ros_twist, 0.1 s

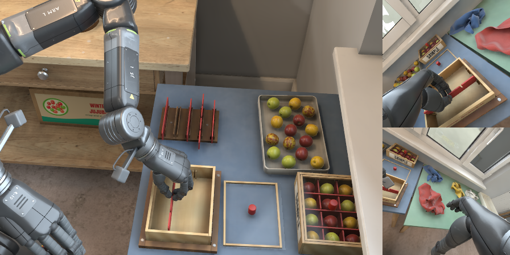R 429 -76 267, 0 0 -100, 100 -9 0, 96, tips 15 -12 123, 21 106 124, 4 106 125, -13 107 122, -28 104 102. L 528 204 61, -1 -2 -100, -97 -23 2, 0, tips 16 -41 123, 21 -55 124, 5 -55 124, -10 -40 66, -21 -39 60. Camera 801 -382 1034, -24 61 -76, 93 36 0

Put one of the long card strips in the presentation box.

right_twist: {linear: {x: 0.000, y: 0.000, z: 0.000}, angular: {x: 0.00, y: 0.00, z: 0.00}}
right_gripper: {position: 0.096}
right_thumb: {thumb_x: 0.000, thumb_y: 0.000, thumb_z: 0.000}
right_index: {index_x: 0.000, index_y: 0.000, index_z: 0.000}
right_middle: {middle_x: 0.000, middle_y: 0.000, middle_z: 0.000}
right_ring: {ring_x: 0.000, ring_y: 0.000, ring_z: 0.000}
right_little: {little_x: 0.000, little_y: 0.000, little_z: 0.000}
left_twist: {linear: {x: 0.000, y: 0.000, z: -0.064}, angular: {x: 0.00, y: 0.00, z: 0.00}}
left_gripper: {position: 0.000}
left_thumb: {thumb_x: 0.000, thumb_y: 0.000, thumb_z: 0.000}
left_index: {index_x: 0.000, index_y: 0.000, index_z: 0.000}
left_middle: {middle_x: 0.000, middle_y: 0.000, middle_z: 0.000}
left_ring: {ring_x: 0.000, ring_y: 0.000, ring_z: 0.000}
left_little: {little_x: 0.000, little_y: 0.000, little_z: 0.000}
